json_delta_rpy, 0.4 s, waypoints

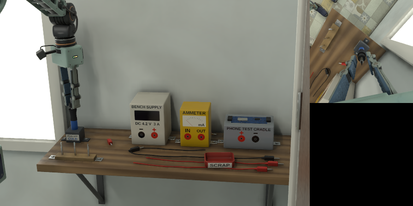R 673 17 140, 1 -1 -100, 53 85 0, 30. Base. Camera -754 -712 664, 90 28 -33, 29 -96 -4

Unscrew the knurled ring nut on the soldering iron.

{"arm": {"position": {"x": -0.4, "y": 1.5, "z": -0.3}, "rotation": {"roll": 1.0, "pitch": -0.4, "yaw": -49.4}}, "base": {"forward": -0.2, "left": 0.1, "turn_left": 0.0}}
